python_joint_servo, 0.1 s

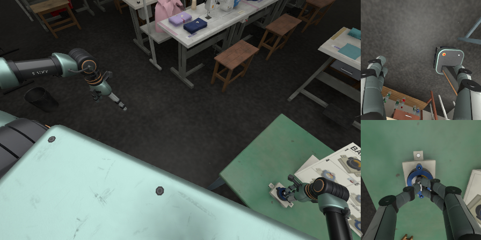R joints -8 30 82 30 -73 24, 369 -438 875, 3 -2 -100, 88 -47 4, 0, tips 0 -9 145, 12 7 146, -12 8 147. L joints -24 88 107 -99 67 -71, 377 493 1110, 0 0 -100, 0 -100 0, 126, tips 0 75 145, 12 -74 147, -12 -74 147. Torso joints 944. Base. Camera 114 26 1689, 46 19 -87, 39 -92 0
right.servo_j([-0.134, 0.524, 1.430, 0.525, -1.281, 0.422])
right.gripper.move(0.000)
right.move_thumb(0.000, -0.009, 0.145)
right.move_index(0.012, 0.007, 0.146)
right.move_middle(-0.012, 0.008, 0.147)
left.servo_j([-0.425, 1.536, 1.872, -1.735, 1.178, -1.245])
left.gripper.move(0.126)
left.move_thumb(0.000, 0.075, 0.145)
left.move_index(0.012, -0.074, 0.147)
left.move_middle(-0.012, -0.074, 0.147)
torso.move(0.944)
base.move(0.000, 0.000, 0.000)

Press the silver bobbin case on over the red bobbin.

right.servo_j([-0.128, 0.516, 1.411, 0.518, -1.270, 0.414])
right.move_thumb(0.000, -0.002, 0.142)
right.move_index(0.012, 0.002, 0.144)
right.move_middle(-0.012, 0.005, 0.145)
left.servo_j([-0.425, 1.537, 1.872, -1.734, 1.177, -1.245])
